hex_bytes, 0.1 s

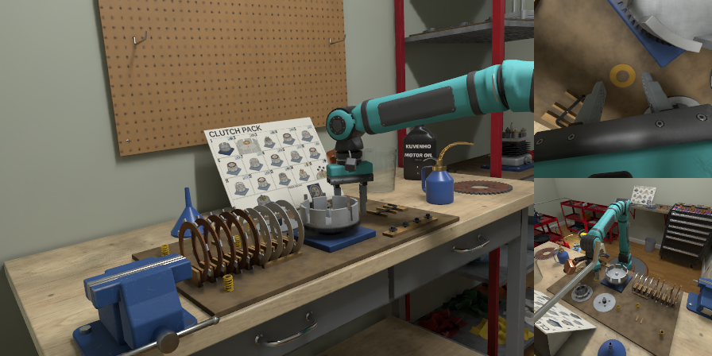R 196 315 1132, 0 100 0, -99 0 -10, 52. Camera 361, -1 19 98, 100 8 0

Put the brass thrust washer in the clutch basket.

8057FA83C800800800867
